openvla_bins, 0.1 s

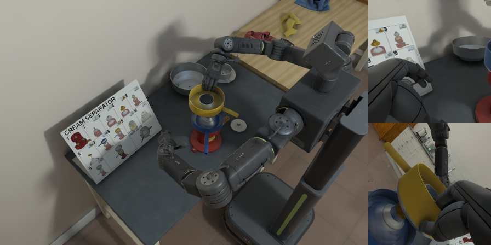R 120 -149 1416, -25 79 56, -22 51 -83, 0, tips 13 33 104, 19 43 105, 4 43 105, -10 47 102, -23 57 91. L -46 77 1414, 39 11 91, 58 74 -34, 64, tips 13 -1 104, 19 -78 105, 5 -78 105, -8 -34 56, -18 -32 50. Base. Camera 2117, 0 -60 -80

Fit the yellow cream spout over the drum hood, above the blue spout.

128 133 134 128 124 122 0 128 128 128 128 128 128 128 128 128 128 128 128 128 128 128 128 128 128 128 128 128 203 128 128 128 128 128 128 128 128 128 128 128 128 128 128 128 128 128 128
